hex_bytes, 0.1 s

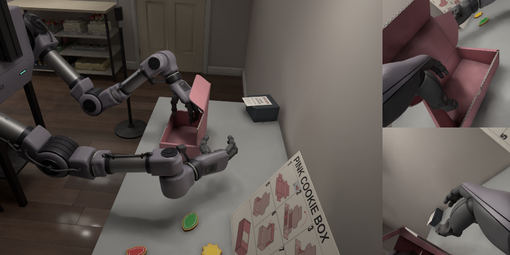R 97 557 762, 15 0 99, 99 0 -15, 58, tips 15 11 124, 24 83 125, 5 84 125, -11 40 66, -27 38 60. L -18 604 973, 1 100 0, -79 1 62, 70, tips 15 -4 124, 24 -89 125, 5 -89 125, -11 -40 65, -27 -38 60. Base. Camera 1506, 1 56 83, 100 -2 0

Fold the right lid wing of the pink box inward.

8008008008008008006328008008008008008008008008008008008008008008008008008537FE7FF81045A800800800800800800800800800800800800800800800800800800
